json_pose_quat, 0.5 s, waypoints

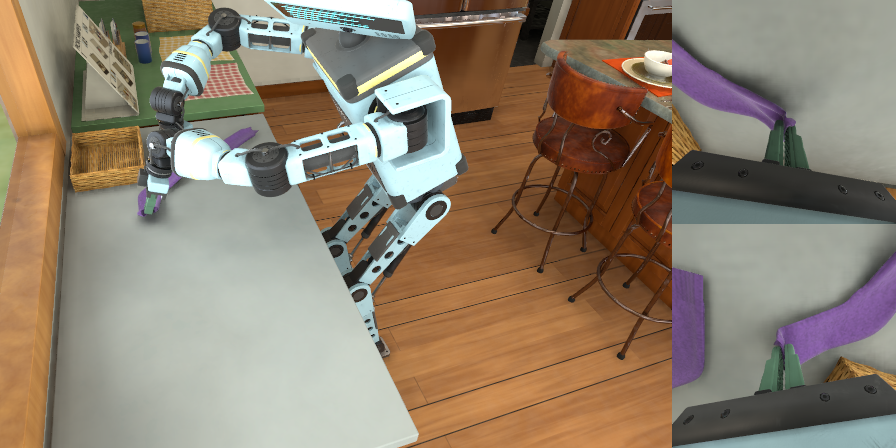R 577 -176 846, -1 -1 -100, 83 56 -1, 5. L 677 22 848, 37 -1 -93, 2 100 0, 4. Base. Camera 596 1180 1741, -28 -70 -65, -94 33 5
{"right": {"position": [0.577, -0.176, 0.846], "rotation": [0.000, -0.470, -0.883, 0.006], "gripper": 0.005}, "left": {"position": [0.677, 0.022, 0.848], "rotation": [0.186, 0.011, 0.982, -0.004], "gripper": 0.004}, "base": [0.000, 0.000, 0.000]}

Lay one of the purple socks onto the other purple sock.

{"right": {"position": [0.521, -0.228, 0.916], "rotation": [0.002, -0.455, -0.890, 0.004], "gripper": 0.006}, "left": {"position": [0.616, -0.030, 0.917], "rotation": [0.186, 0.004, 0.983, 0.003], "gripper": 0.007}}
